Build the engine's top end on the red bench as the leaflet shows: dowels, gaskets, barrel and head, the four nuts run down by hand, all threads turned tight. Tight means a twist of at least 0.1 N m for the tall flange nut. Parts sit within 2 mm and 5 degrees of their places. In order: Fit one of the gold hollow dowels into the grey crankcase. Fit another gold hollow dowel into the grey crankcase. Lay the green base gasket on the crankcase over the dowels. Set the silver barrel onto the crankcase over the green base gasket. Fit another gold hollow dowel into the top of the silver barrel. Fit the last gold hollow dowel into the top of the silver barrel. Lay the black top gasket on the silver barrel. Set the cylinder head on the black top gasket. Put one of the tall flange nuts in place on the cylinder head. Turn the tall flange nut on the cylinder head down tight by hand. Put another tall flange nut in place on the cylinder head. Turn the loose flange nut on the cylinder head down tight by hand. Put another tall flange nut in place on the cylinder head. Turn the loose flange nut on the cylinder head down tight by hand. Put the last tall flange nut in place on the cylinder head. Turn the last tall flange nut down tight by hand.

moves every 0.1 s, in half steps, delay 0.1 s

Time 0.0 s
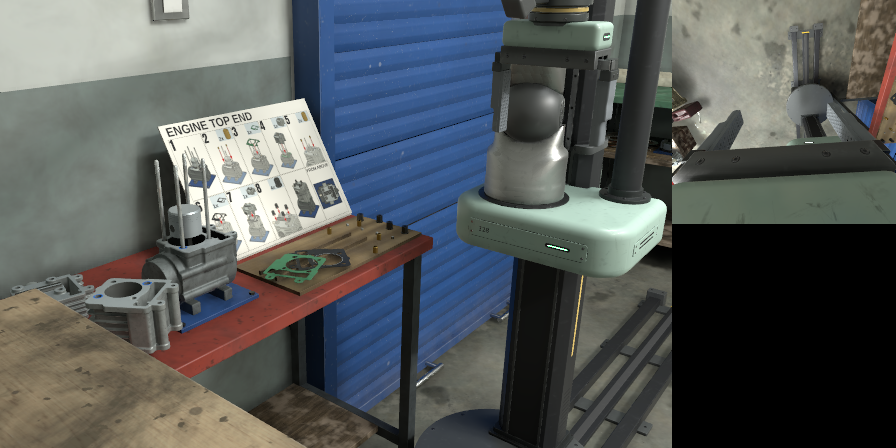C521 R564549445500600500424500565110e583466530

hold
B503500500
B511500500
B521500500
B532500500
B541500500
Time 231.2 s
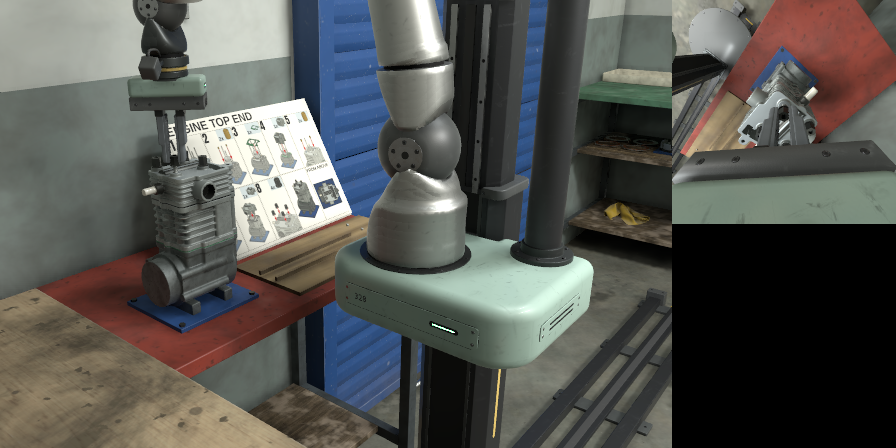C521 R438572505500600500400500492012e513466486

R500506500
hold
hold
R500500500500542500500
R500500500500586500500
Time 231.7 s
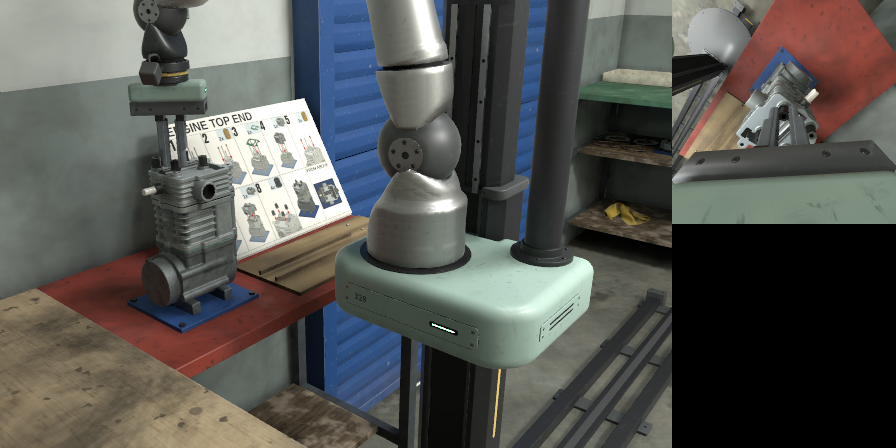C521 R438573505500600500400500492012e513466487

R500500500500600500500
R500500500500602500500
R500500500500602500500
R500500500500602500500e500500506
R500500500500602500500
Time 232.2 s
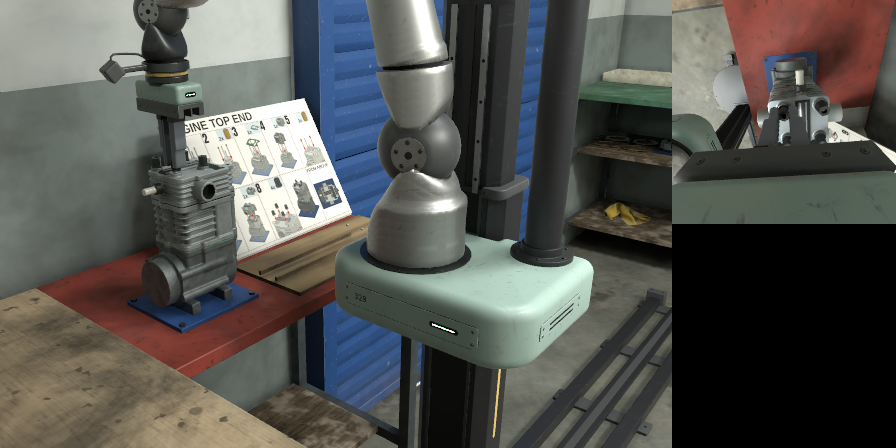C521 R438573505500600500425500566012e512466486

R500500500500602500500
R500500500500602500500
R500500500500602500500
R500500500500602500500
R500500500500602500500
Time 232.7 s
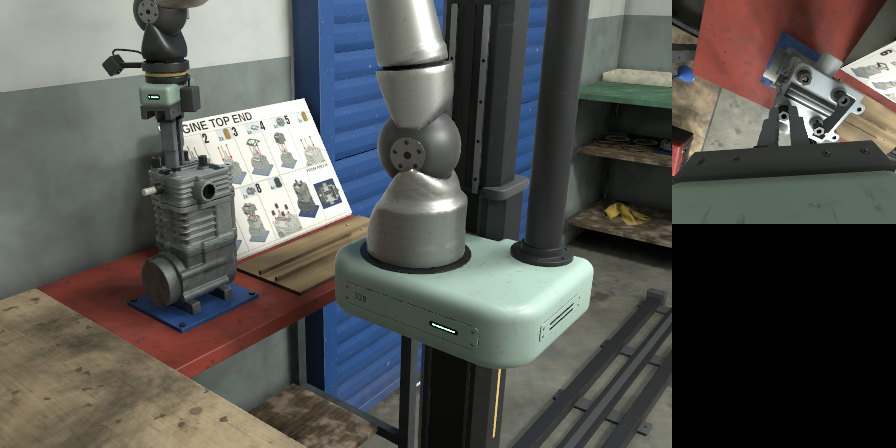C521 R438573505500600500522500597012e512466486

R500500500500602500500
R500500500500602500500
R500500500500602500500
R500500500500602500500
R500500500500602500500
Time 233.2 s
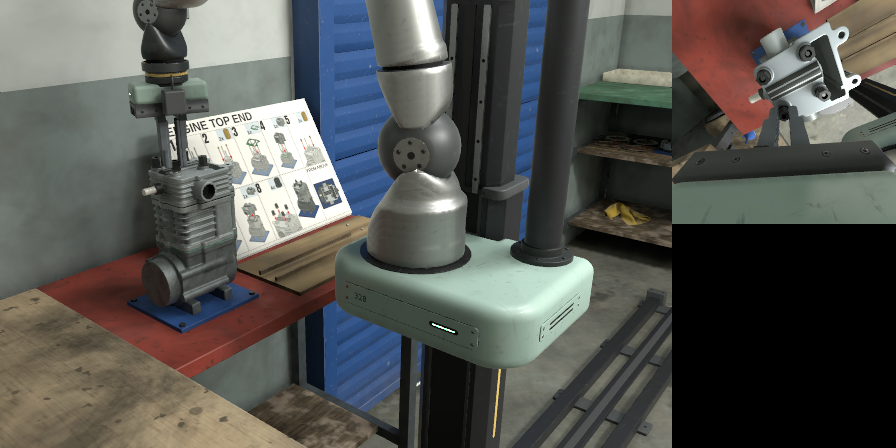C521 R438573505500600500593500536012e512466485

R500500500500602500500
R500500500500602500500
R500500500500602500500
R501500502500602500500
R500500500500602500500
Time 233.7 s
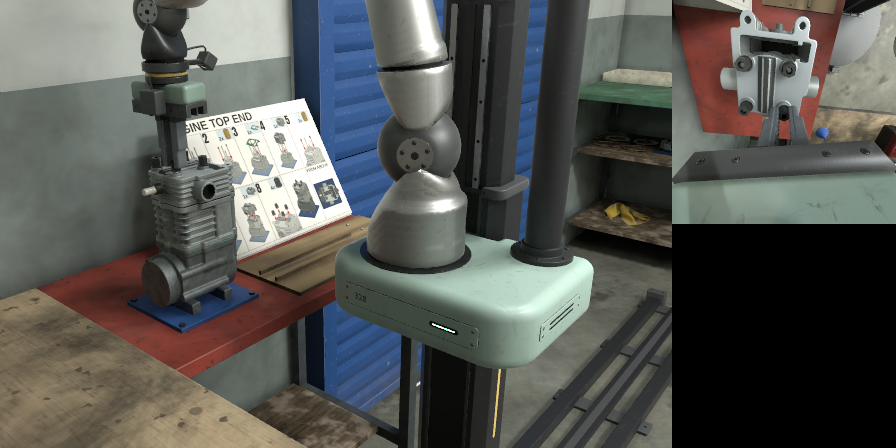C521 R438573505500600500587500451012e512466484

R500500500500602500500
R500500500500596500510
R500500500500558500508
R501500502500520500500
hold
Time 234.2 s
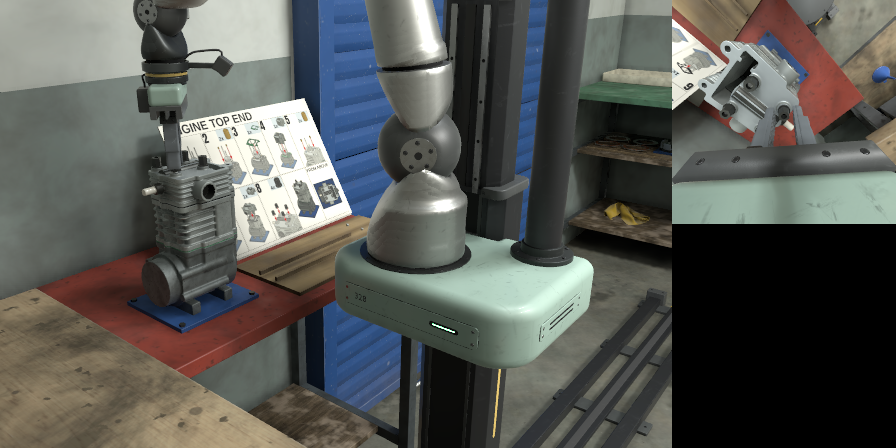C521 R438573505500600500513500401022e511466483

R500500500
hold
hold
R500500500500454500500
R500500500500410500500
R500500500500396500500e504502509
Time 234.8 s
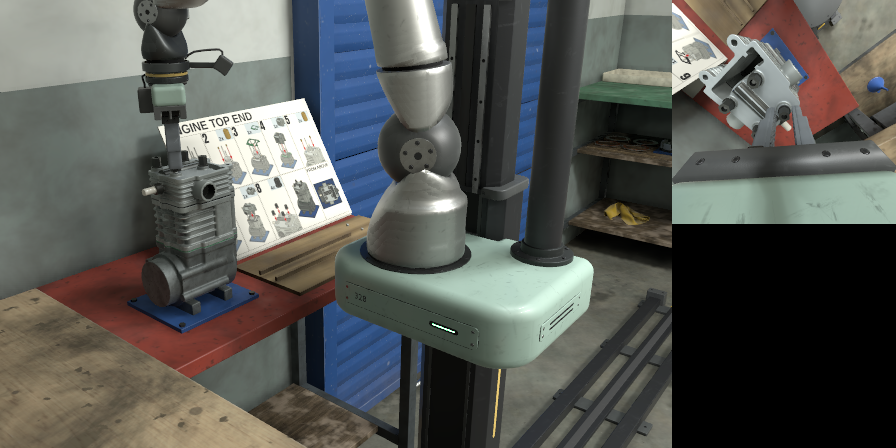C521 R438573505500600500534500406020e511466484

R500500500500396500500
R501500502500396500500
R499500498500394500500
R499500498500394500500
R500500500500396500500
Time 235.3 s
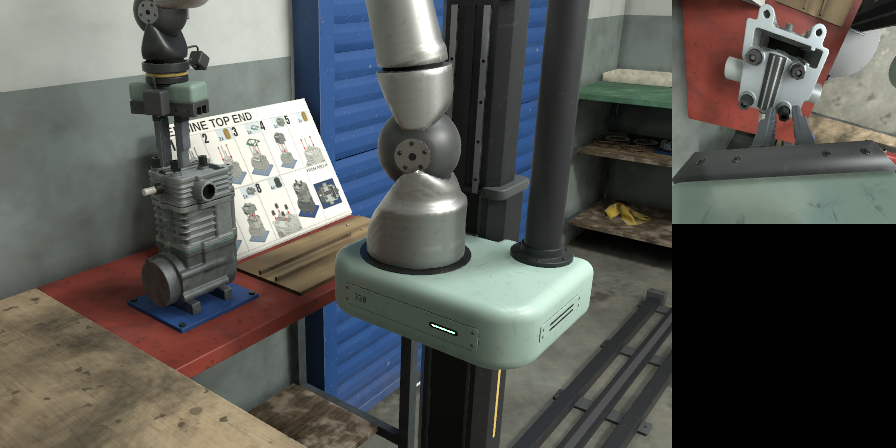C521 R438573505500600500598500479020e512467485

R501500502500396500500
R500500500500394500500
R500500500500394500500
R500500500500394500500
R500500500500396500500
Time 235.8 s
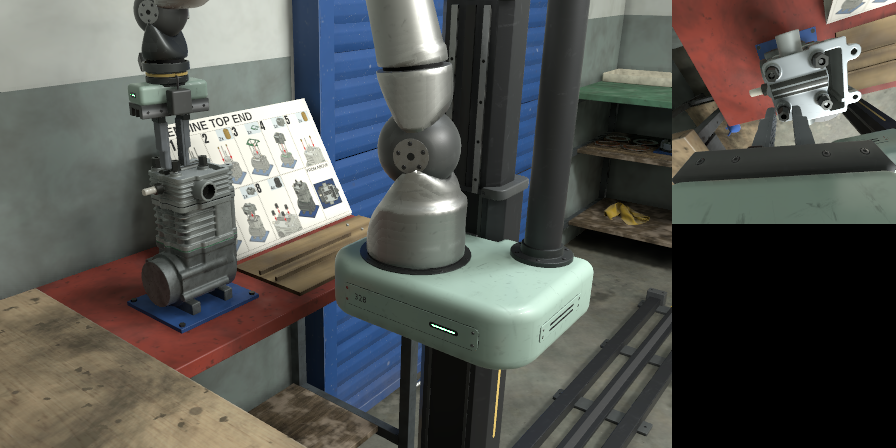C521 R438573505500600500570500571020e512467485

R500500500500396500500
R500500500500394500500
R500500500500394500500
R500500500500396500500
R500500500500394500500
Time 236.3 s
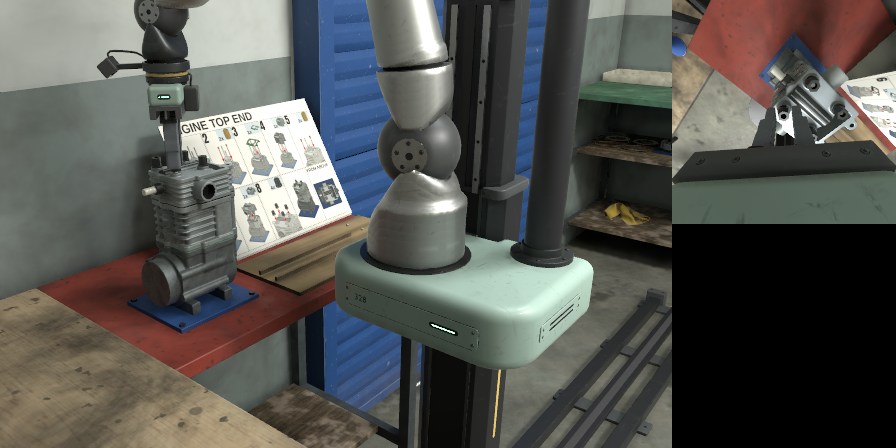C521 R438573505500600500478500598020e512467486

R500500500500394500500
R500498500500396500500
R500498500500396500500e502498510
R500500500501394502500
R501502502501394502500
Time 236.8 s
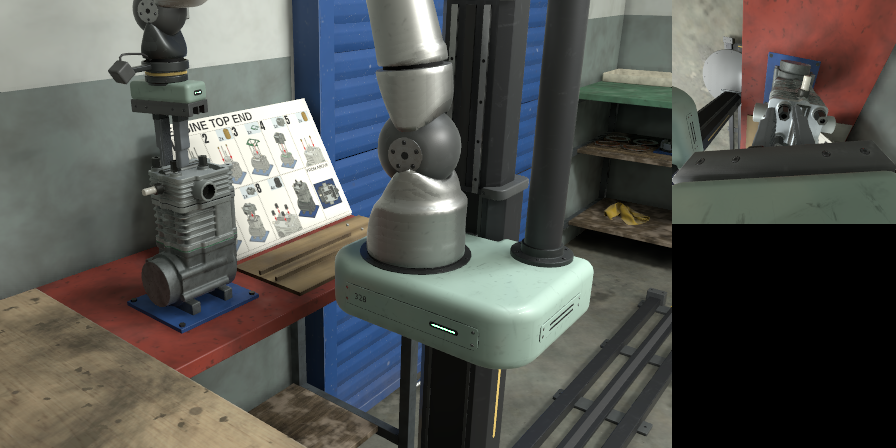C521 R438573505500600500406500534020e512466487

R499500498500394500500
R500500500500394500500
R500500500500402500500
R500498500500440500500
R500500500500480500500
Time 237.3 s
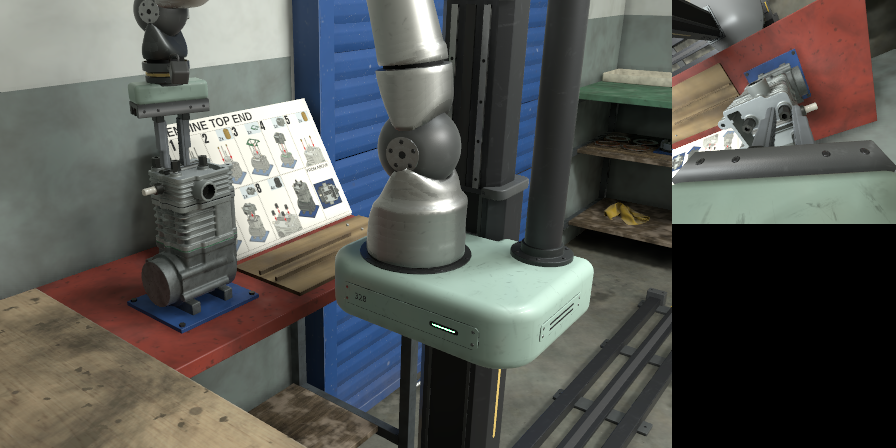C521 R438573505500600500417500444020e513466488

hold
R500500500500500500480
hold
hold
hold
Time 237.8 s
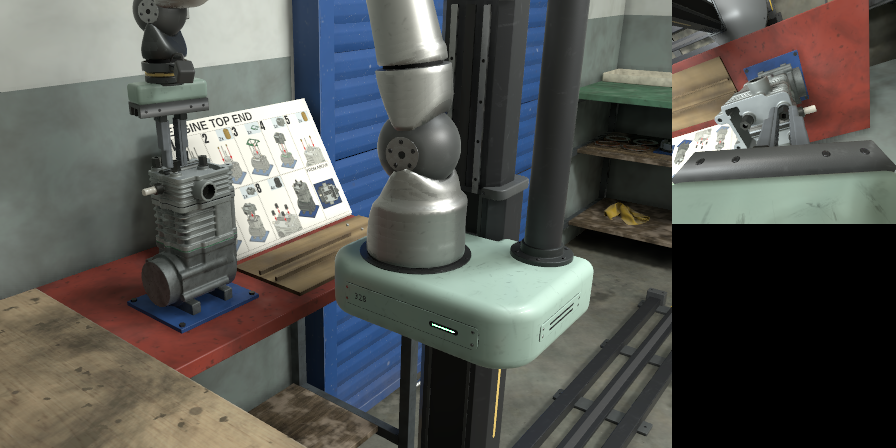C521 R438573505500600500420500440012e513466488

R500500500500508500500
R500500500500546500500
R500500500500584500500
R500500500500602500500
R500500500500606500500
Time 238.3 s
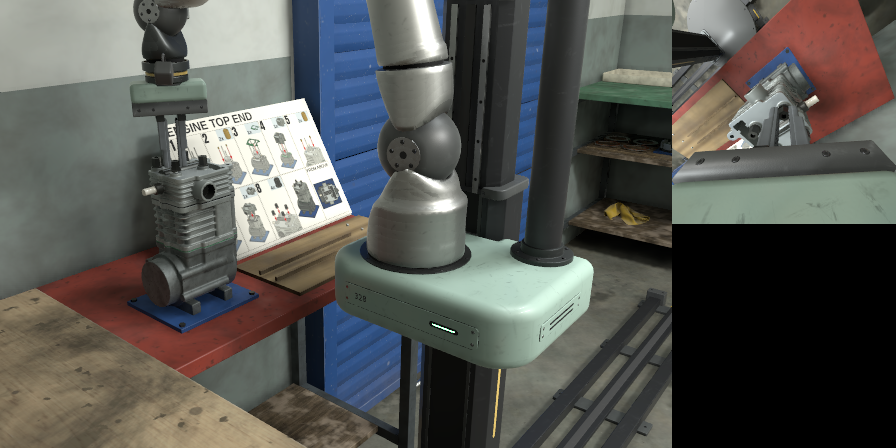C521 R438573505500600500402500480012e513466487

R500500500500604500500
R500500500500604500500
R500500500500606500500
R500500500499606498500
R500500500499606498500
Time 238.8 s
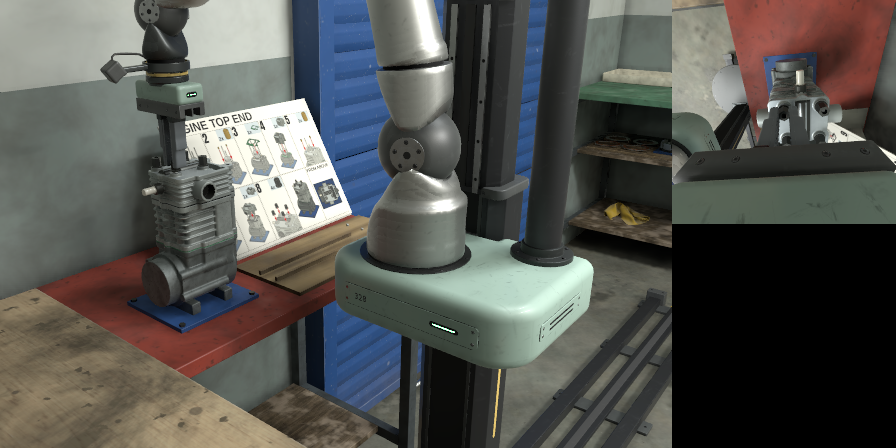C521 R438573505500600500431500572012e513466486

R500500500500606500500
R500500500500604500500
R500500500500604500500
R500500500500606500500
R500500500500606500500
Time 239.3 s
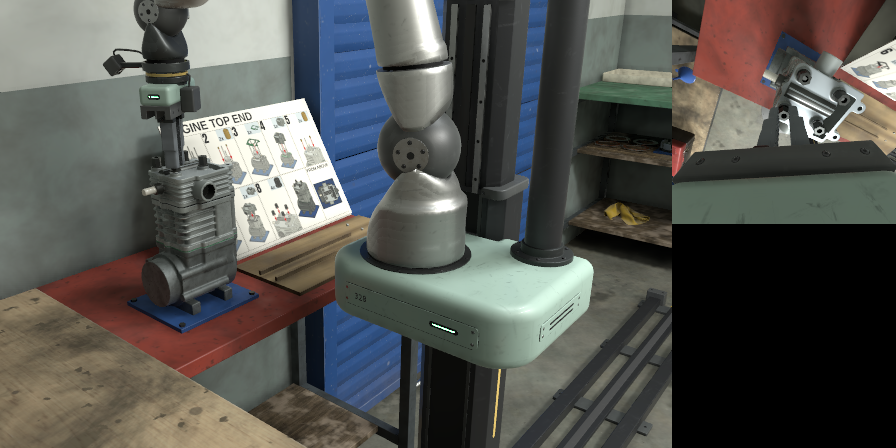C521 R438573505500600500524500597012e512466485

R500500500500604500500e500502506
R500500500500606500500
R501500502500606500500
R501500502500604500500
R501500502500604500500
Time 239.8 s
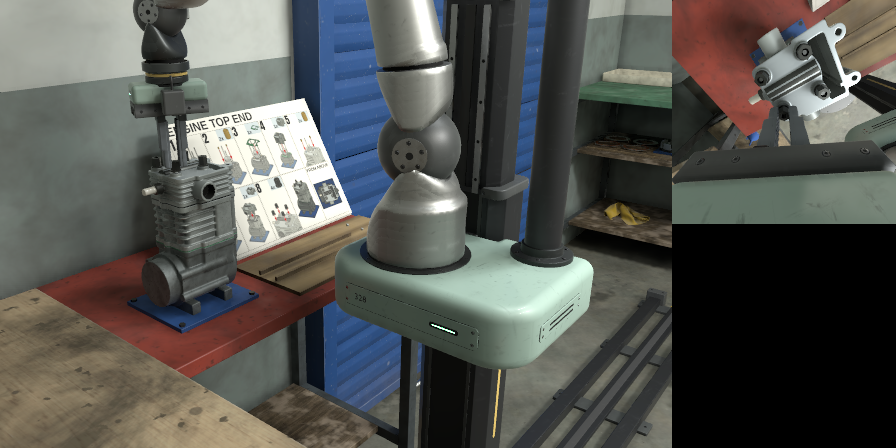C521 R438573504500600500595500532012e512466485

R501500502500606500500
R501500502500606500500
R501500502500606500500
R501500502500606500500
R501500502500606500500
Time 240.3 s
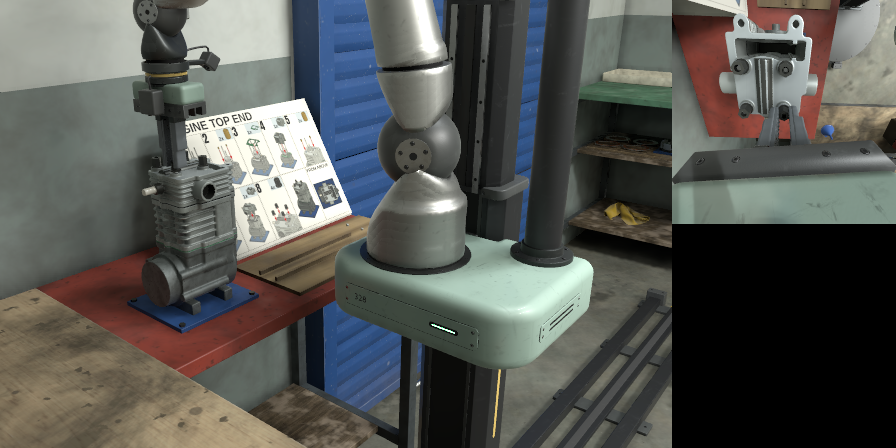C521 R438573504500600500577500437012e512466485

R501500502500606500500
R501500502500598500510
R501500502500560500508
R500500500500520500500
hold
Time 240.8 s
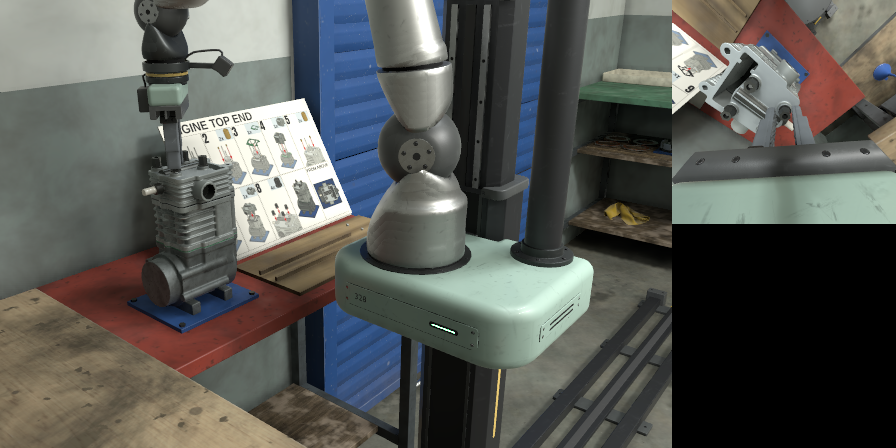C521 R438573505500600500511500401020e512466484

hold
hold
R500500500500454500500
R500500500500410500500
R500500500500396500500
R500500500500396500500
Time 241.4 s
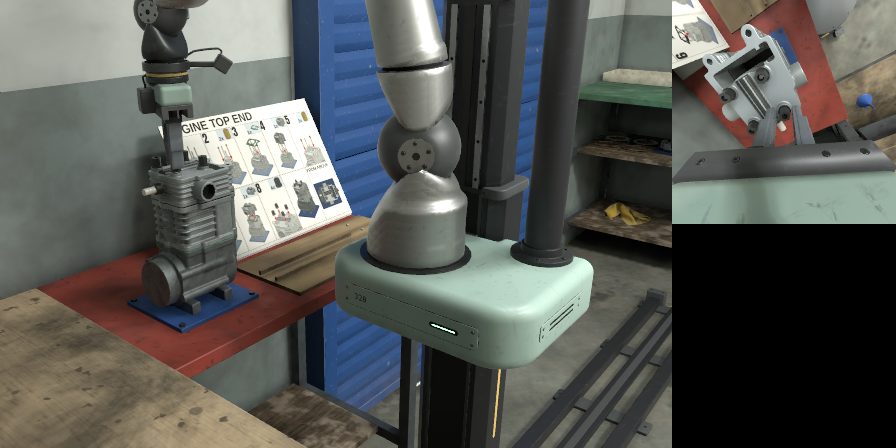C521 R438573505500600500552500414020e512466484

R500500500500394500500
R500500500500394500500
R500500500500394500500
R500500500500396500500
R500500500500396500500
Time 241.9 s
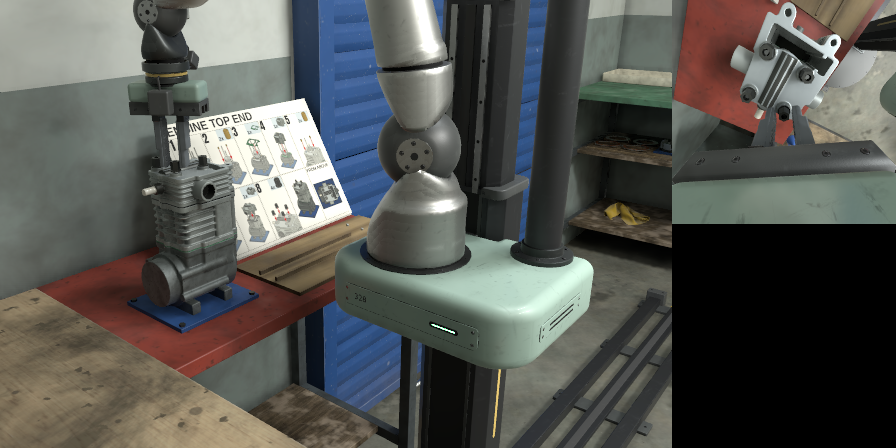C521 R438573505500600500600500498020e512467484

R500500500500394500500
R499500498500394500500e502500510
R500500500500396500500
R501500502500396500500
R501500497500394500500
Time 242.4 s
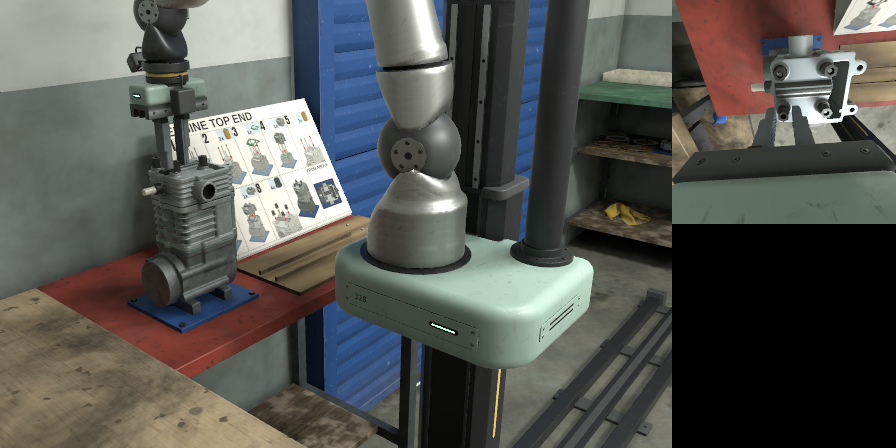C521 R438573505500600500555500583020e512466486

R500500500500394500500
R500500500500394500500
R500500500500396500500
R500500500500396500500
R500500500500394500500
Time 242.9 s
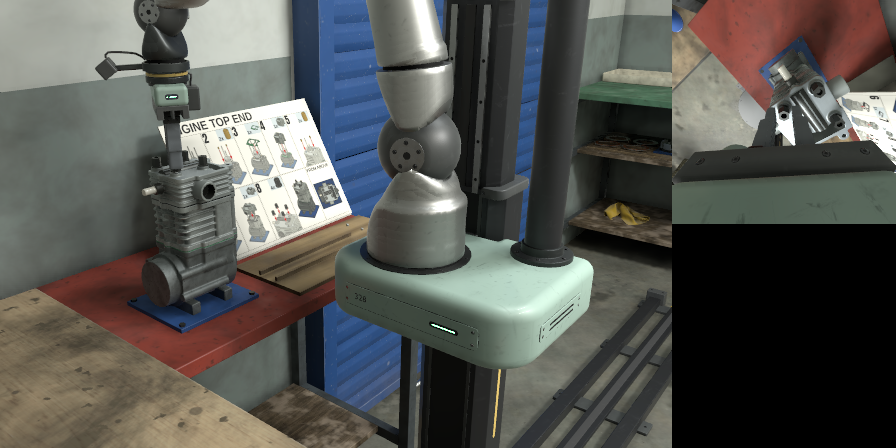C521 R438573505500600500459500591020e512466486

R500500500500394500500
R500500500500396500500
R500500500500396500500
R500500500500394500500
R500500500500394500500
